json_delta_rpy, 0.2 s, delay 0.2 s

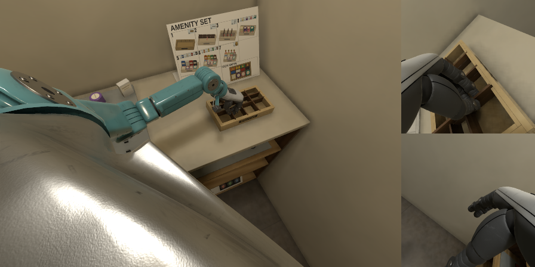R 139 -320 732, 0 0 -100, 88 -48 0, 96, tips 15 -12 123, 21 106 124, 4 106 125. L 523 245 897, 2 -2 -100, -88 48 -3, 0, tips 15 -40 124, 24 -54 125, 6 -54 125. Base. Head 40 58. Camera 86 44 1470, 40 34 -85, 65 -76 0

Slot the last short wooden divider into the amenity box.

{"left": {"position": {"x": 0.1, "y": 0.0, "z": -3.0}}}
